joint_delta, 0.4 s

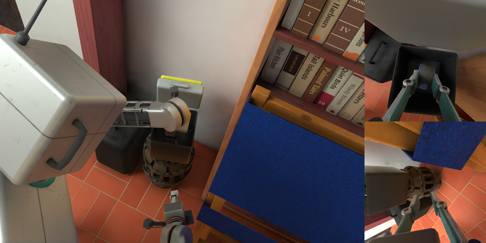R joints 101 21 -107 86 -150 23 -89, 613 56 345, 23 64 -73, 6 -76 -65, 30. L joints 63 10 -23 99 46 -137 132, 667 291 425, 17 32 -93, 88 -48 -1, 31. Torso joints 23. Camera 379 -377 1832, 20 42 -88, 96 -28 8

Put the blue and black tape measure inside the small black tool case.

R500500500500499500500500 L502549426410444683468469
